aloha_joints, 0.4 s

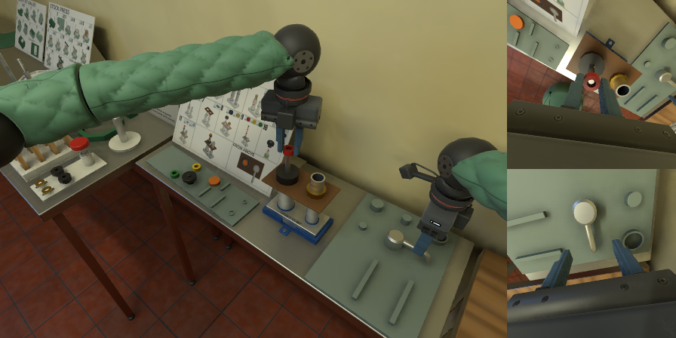R joints -51 112 35 93 103 -71 -44, 742 -647 79, 0 0 -100, 86 -50 0, 65. L joints 96 -11 -88 55 94 -94 55, 837 -346 217, 0 0 -100, -19 -98 0, 25. Torso joints 584. Base. Camera 310 -368 637, 72 14 -68, 16 -99 -3
[1.684, -0.193, -1.532, 0.958, 1.644, -1.637, 0.966, 0.23, -0.898, 1.956, 0.614, 1.619, 1.793, -1.242, -0.763, 0.59, 0.584, 0.000, 0.000, 0.000]

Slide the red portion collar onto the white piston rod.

[1.665, -0.192, -1.538, 0.962, 1.631, -1.625, 0.968, 0.19, -0.899, 1.957, 0.614, 1.618, 1.794, -1.242, -0.763, 0.59, 0.584, 0.000, 0.000, 0.000]
